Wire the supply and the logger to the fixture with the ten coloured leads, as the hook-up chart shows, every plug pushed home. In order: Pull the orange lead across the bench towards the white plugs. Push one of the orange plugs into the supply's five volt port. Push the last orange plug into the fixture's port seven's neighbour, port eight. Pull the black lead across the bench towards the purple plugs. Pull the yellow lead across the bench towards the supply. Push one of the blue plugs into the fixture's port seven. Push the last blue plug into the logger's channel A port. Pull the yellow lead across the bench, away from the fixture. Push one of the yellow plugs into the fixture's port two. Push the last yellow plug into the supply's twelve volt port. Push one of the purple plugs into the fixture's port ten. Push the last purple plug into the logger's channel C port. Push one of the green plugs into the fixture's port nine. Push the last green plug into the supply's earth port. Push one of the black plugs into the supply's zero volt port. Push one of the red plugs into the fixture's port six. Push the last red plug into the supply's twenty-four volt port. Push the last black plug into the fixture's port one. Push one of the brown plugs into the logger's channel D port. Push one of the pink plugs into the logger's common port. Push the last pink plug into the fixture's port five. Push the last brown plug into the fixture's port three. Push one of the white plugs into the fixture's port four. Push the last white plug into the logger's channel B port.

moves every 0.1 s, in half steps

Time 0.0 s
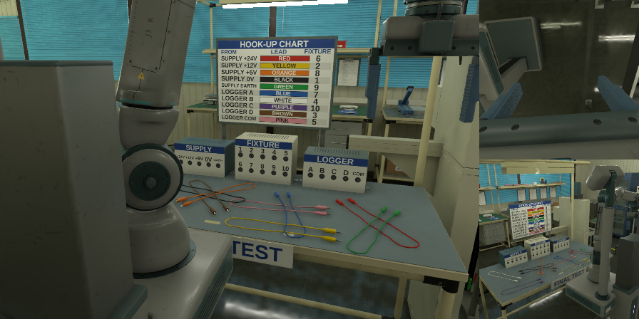C516 R560518368500600500597500475110e477451394

hold
B500500497
B500500491
B500500487
B501500490
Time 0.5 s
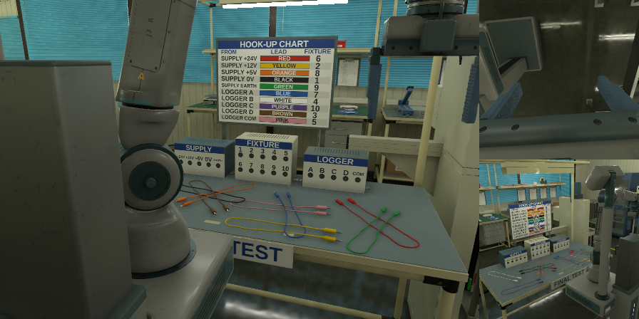C516 R560518366500600500596500473110e477451394

B510500496
B523500501
B534500501
B534500501
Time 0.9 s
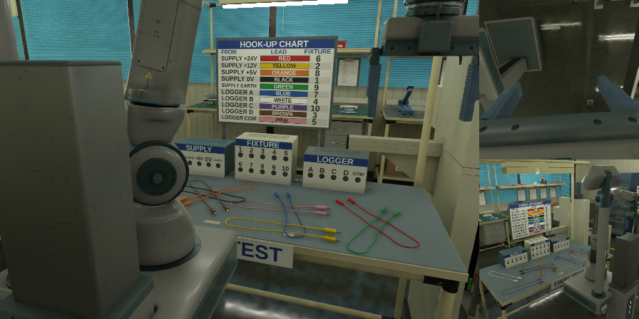C516 R562518373500600500596500472110e480451401

B521500501
hold
hold
hold
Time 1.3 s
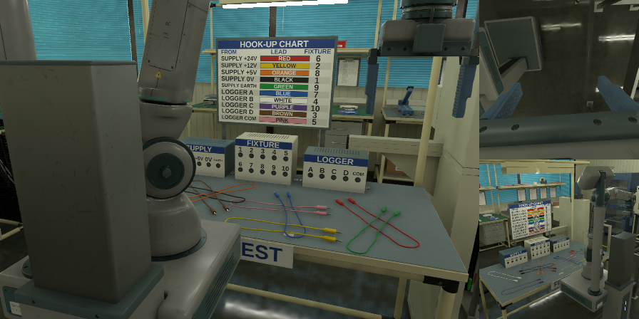C516 R563518378500600500596500472110e481451406

hold
hold
hold
R500502500
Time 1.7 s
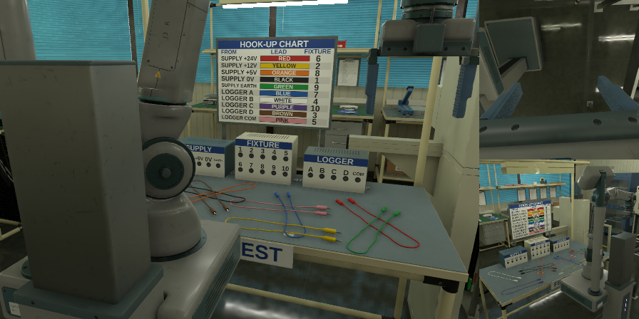C516 R564518378500600500596500472110e481451406

R500510500e500510500
R500524500e500526500
R500538500e500540500
R500550500e500544500
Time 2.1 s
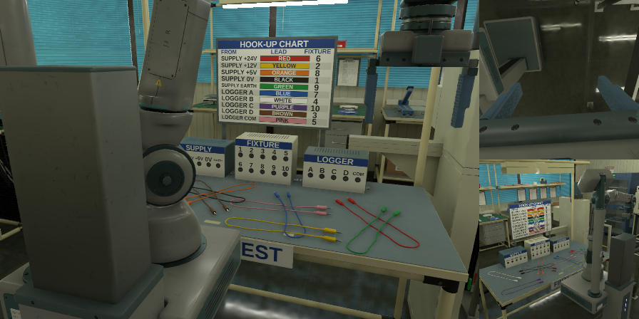C516 R564523378500600500596500472110e481456406

R500554500e500544500
R500552500e500544500
R500546500e500544500
R500544500e500544500
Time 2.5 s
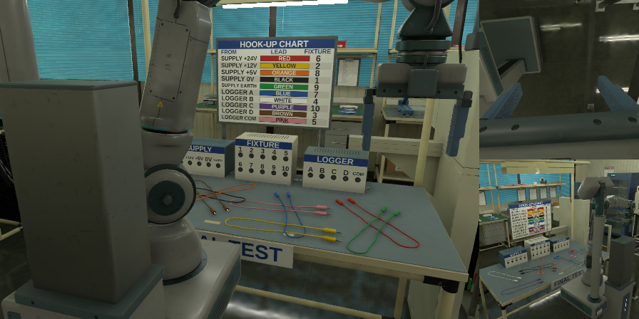C516 R564534378500600500596500472110e481465406

R500540500e500544500
R500542500e500544500
R498542501e498544501
R500540500e498544501
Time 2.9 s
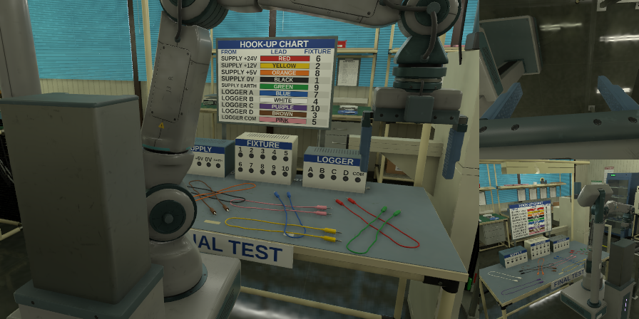C516 R564543378500600500596500472110e481474406

R500532500e497544499
R500518500e499530498
hold
hold
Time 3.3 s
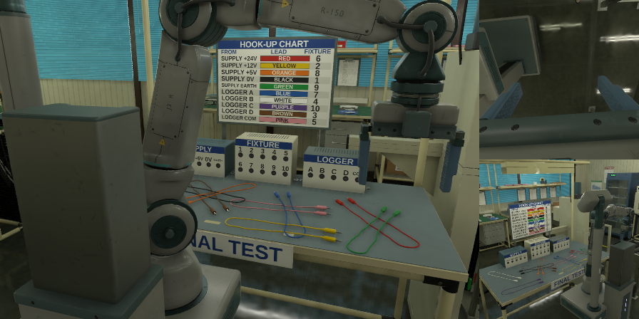C516 R564547378500600500596500472110e481480406

hold
hold
R497504506500500500460
R486512543502504499460
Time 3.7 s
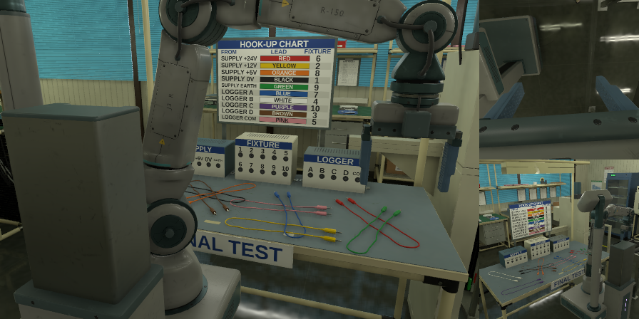C516 R563547379500600500596500472089e481480406

R471522586503510498460
R461528613503512498460
R460532618503512498463
R460534618504512500500
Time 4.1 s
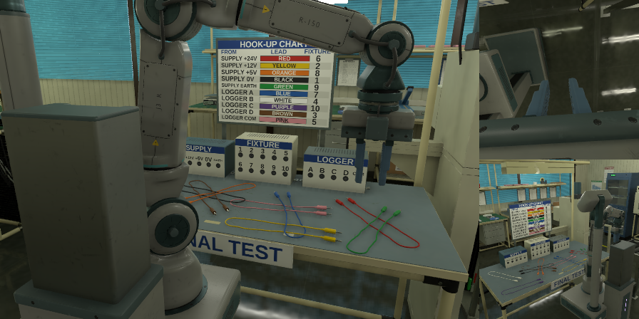C516 R557552399501600502594500465028e470479404

R458532619504512500500
R458532619504512500500
R458532619504512500500
R458532619504512500500
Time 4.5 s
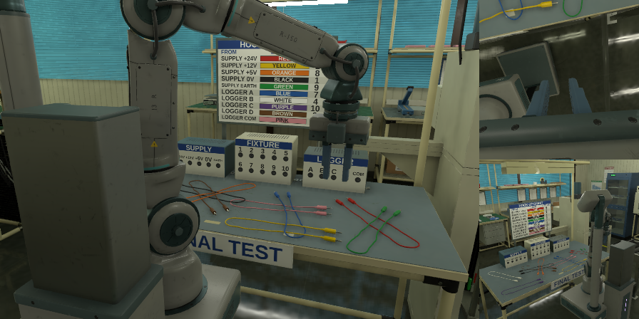C516 R548559423502600504590500457028e465478402

R458532619505512497500
R460532618505514497500
R460532618506514499500
R460532618504512500500
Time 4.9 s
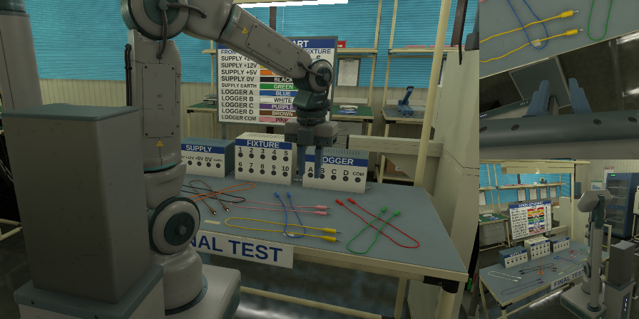C516 R540566448504600507586500449028e465478405

R458532619503512498500
R458532619503512498500
R458534619504512500500
R460532618506512499500
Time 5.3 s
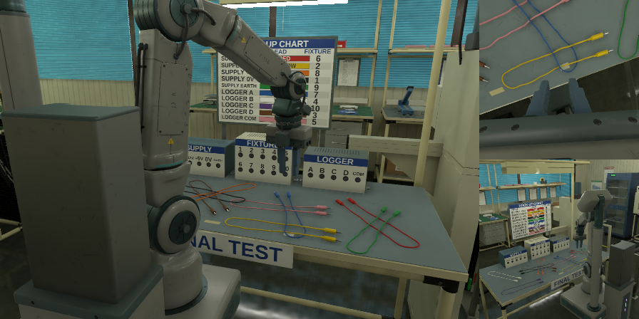C516 R532573472506600508581500442028e470479413

R460532618505512497500
R460532618505512497500
R460534618503512498500
R458532619503512498500
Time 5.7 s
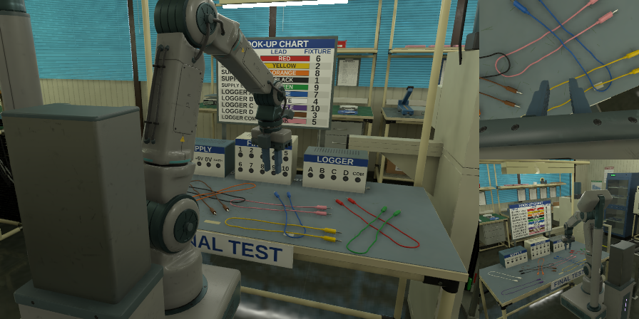C516 R524579497509599510576500435028e475481426

R458532619503512498500
R458532619505512497500
R460534618503512498500
R460532618503512498500
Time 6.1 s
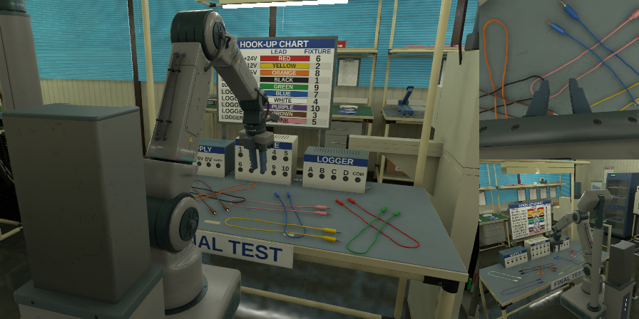C516 R515586521511599511570500428028e478488443

R460532618503512498500
R459532616505512497500
R459532616504512495500
R461534615502512496500
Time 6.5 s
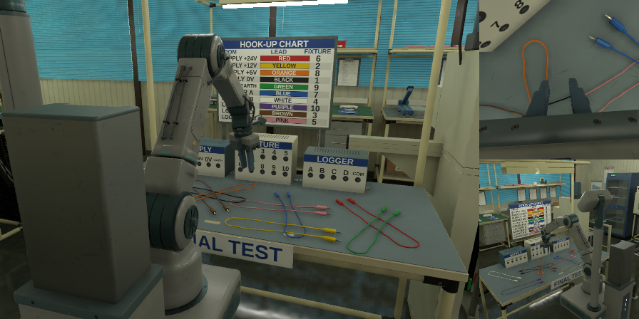C516 R507593546515598512563500423028e477498462

R464536609503512498500
R475542580503508498500
R486544543502506499500
R497530515502502499500
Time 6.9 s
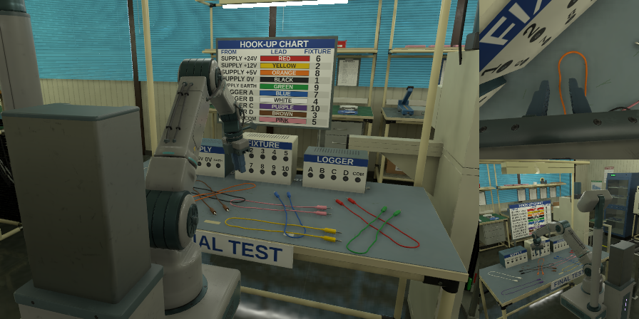C516 R501601563517598511558500419028e474511476

hold
hold
hold
R507524500500496500488
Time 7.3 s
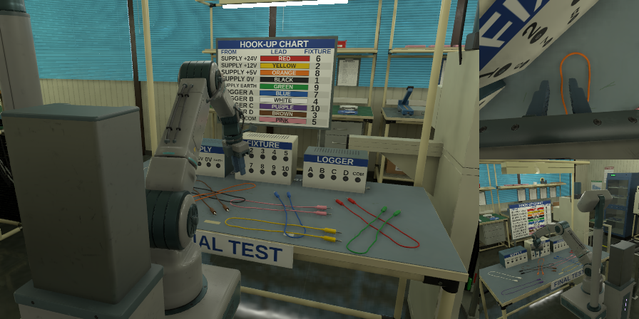C516 R502603563517598512558500419028e474511477

R513548499500492500486
R513560499500492500500
R507550500
R500530500
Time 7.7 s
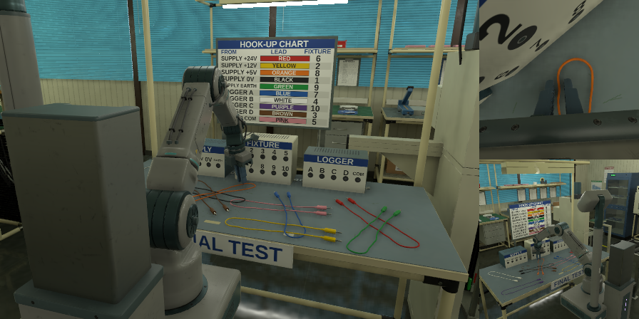C516 R504613563516598513562500421014e476515480

R500512500
hold
hold
R500502500500500500486
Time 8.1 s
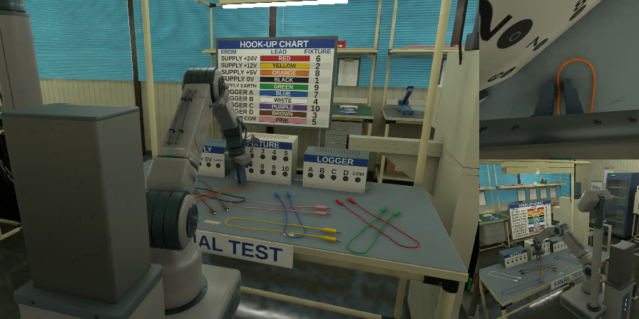C516 R504614563517598513562500421014e476516480

hold
hold
hold
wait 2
R498472501495500507500
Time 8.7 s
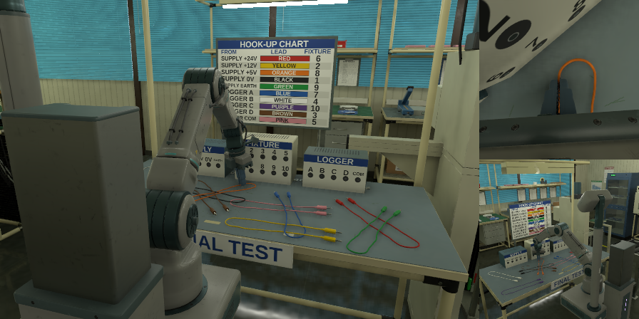C516 R504614563517598513561500421002e476516480

R498438501491500512500
R502402499488498516500
R497386495487494517500
R489376493487488514500
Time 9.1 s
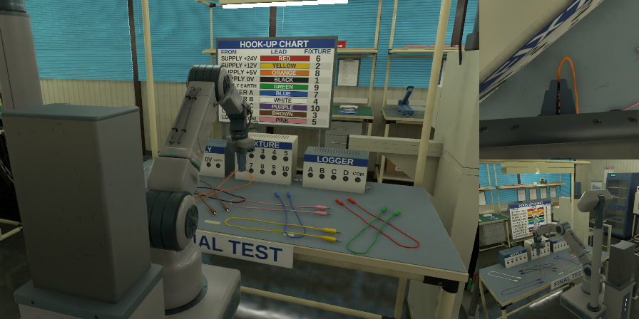C516 R503597563507600506563500422002e480514478

R481372488492482509500
R471370482499476503500
R467370475504470500500
R463370473508466498500
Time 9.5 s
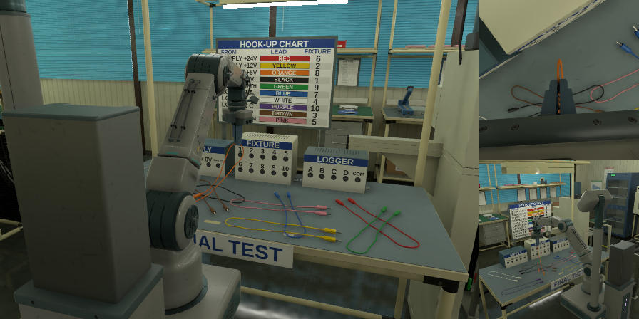C516 R498570560502600505575501434002e479506471

R464372474510466497500
R465372476512468493500
R467370480517470493500
R470368480522474490500
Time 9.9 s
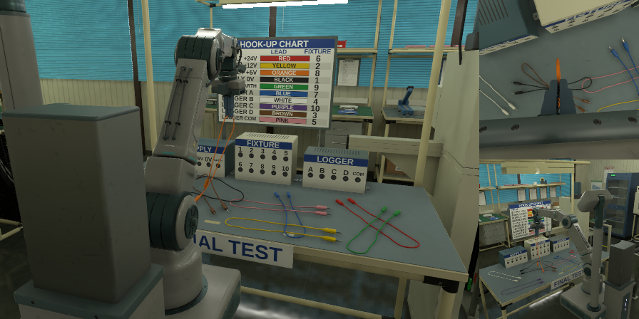C516 R491544555504599514588503453002e475496460

R476368482526478489500
R477368484532480488500
R479366487537482488500
R481366488540484489500
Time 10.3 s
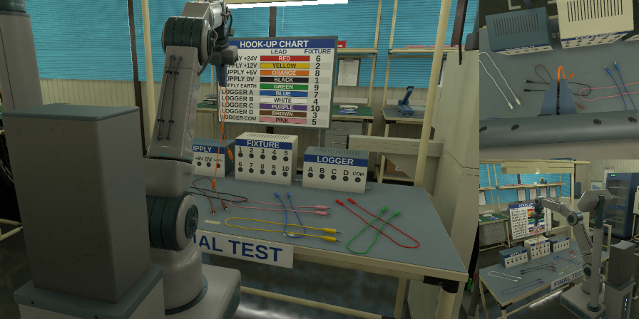C516 R486516551509593537594504468002e471488447

R484370488539486491500
R484388488534488494500
R485410490528490496500
R490450494516494495500
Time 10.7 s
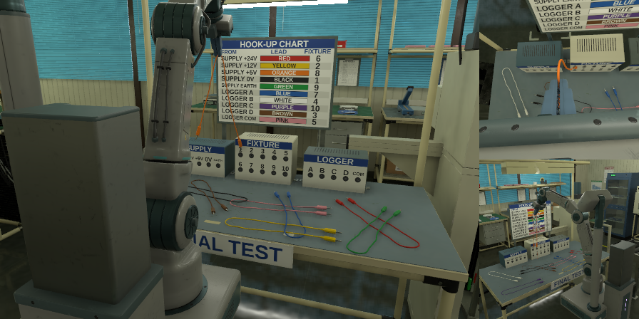C516 R482493549509581558597506477002e469483436

R496482498
hold
hold
hold
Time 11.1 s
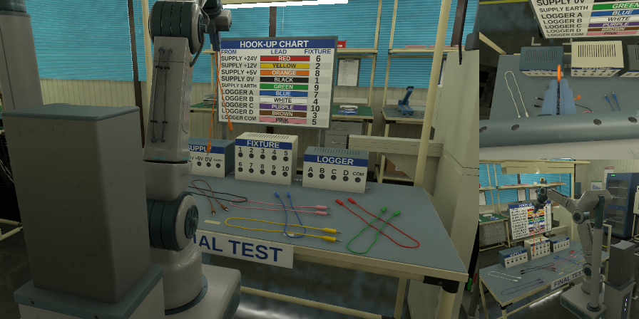C516 R482491549509579561598505478002e468483435

hold
hold
hold
hold
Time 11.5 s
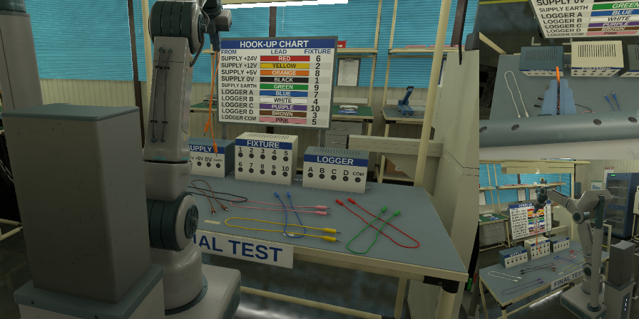C516 R482491549509579560597505478002e468483435

hold
hold
hold
hold
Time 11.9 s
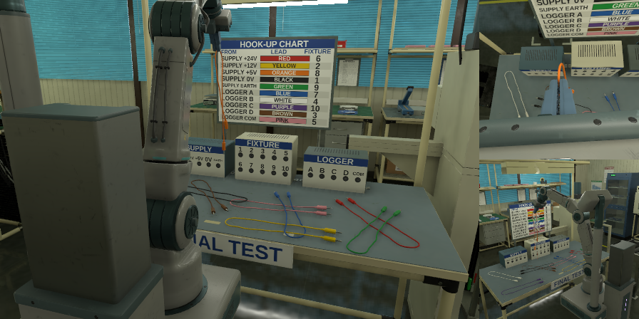C516 R482491549509579560597505478002e468483435

hold
R468512505494480494500
R438526508486458485500
R433538511482444478500
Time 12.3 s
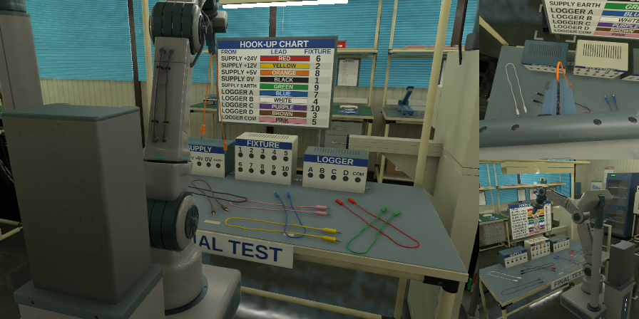C516 R476493549505581558600500492002e468484437

R445542509483440475500
R461548504484440472500
R467556503484442472500
R462568502480460482500
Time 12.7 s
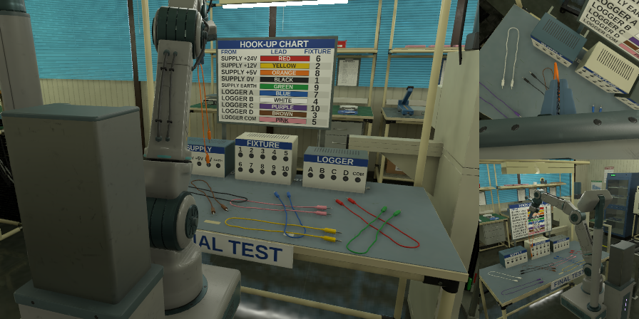C516 R466503551499588548592483535002e468485442

R459576501478478490500
R463578501475494496500e501516537
R475574496473500497500
R476570486472504500500
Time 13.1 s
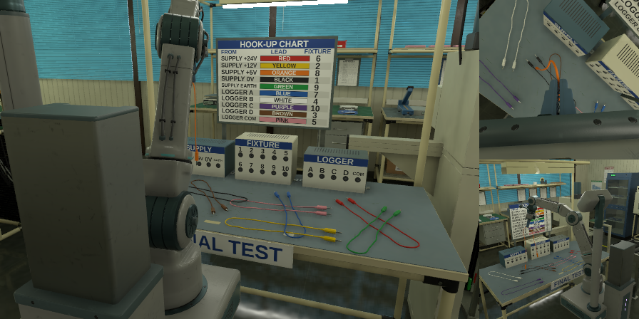C516 R459519551499595532588485545002e468488448

R463568473474504499500
R456566463474502499500
R459566461474502499500
R458566464473502502500
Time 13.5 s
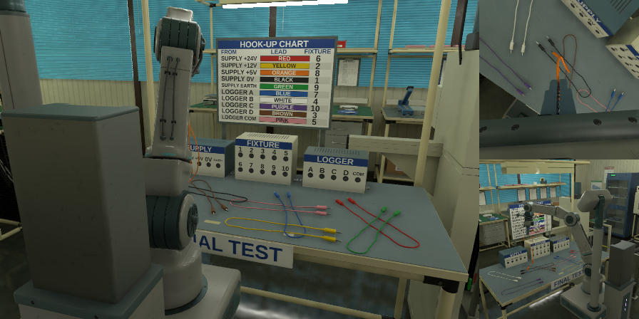C516 R452533544500599514589493546002e465490451

R456566463475500501500
R445564465481500499500
R434562467488500500500
R425560467
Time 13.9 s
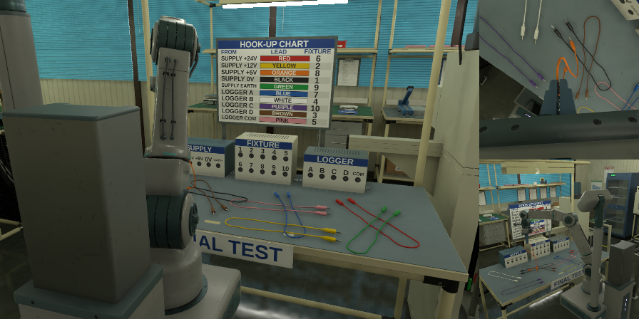C516 R440546537500600500589500546002e462490452

R421562467
R420566466
R419574464
R419582459
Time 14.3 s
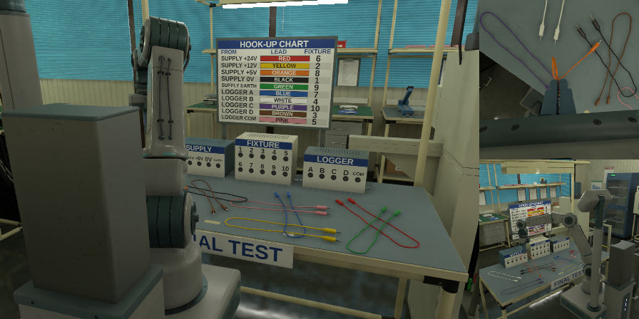C516 R424560531500600500589500546002e458490451

R418588458
R418592458
R420592458
R420594458
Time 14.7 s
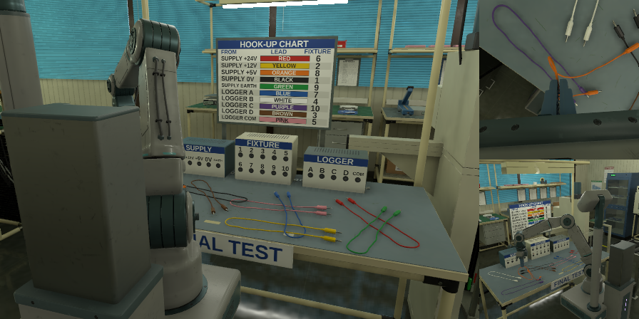C516 R407579522500600500589500546002e452491452

R419592457
R419592457
R422590457
R429582462
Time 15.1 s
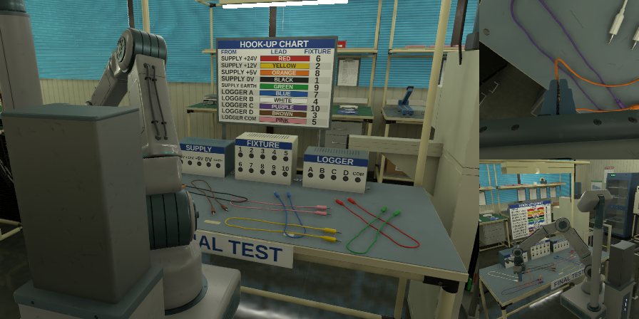C516 R391598513500600500589500546002e442496458

R442566469
R467538482
hold
R500500500
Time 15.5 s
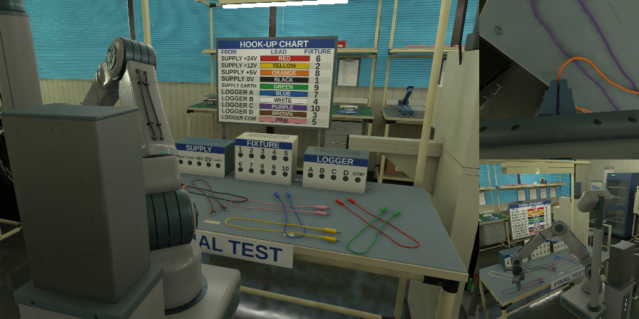C516 R383607509500600500589500546002e437500460

hold
hold
hold
hold
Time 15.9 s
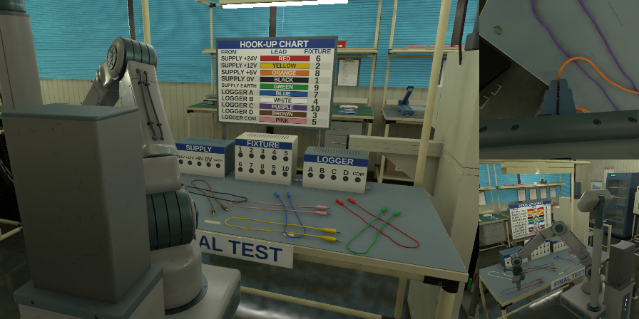C516 R383607509500600500589500546002e437500460

R500498500500500500526
hold
hold
hold
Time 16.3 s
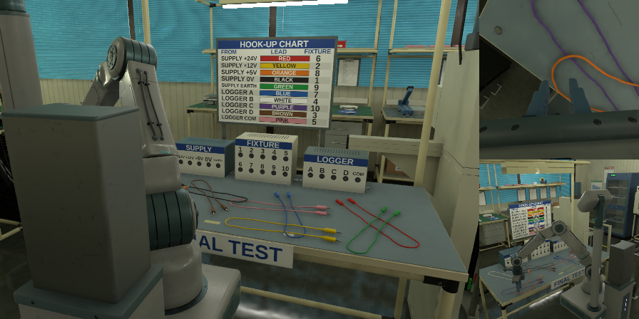C516 R383607509500600500589500546028e437500460

hold
R505488493
R511470480
R532458484504508502500
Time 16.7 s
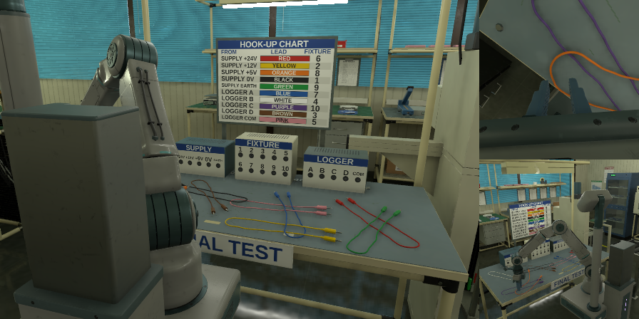C516 R384604508500600500589500546028e438498458

R559456502509520504500
R583466531516532507500
R592482555520540507500
R597494571524544505500
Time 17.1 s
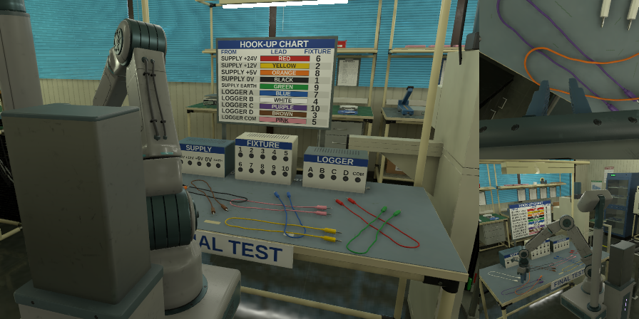C516 R398598512497599511596500527028e446491449

R599498574524546505500
R598496573525546504500
R599496574525546499500
R596498574526546497500
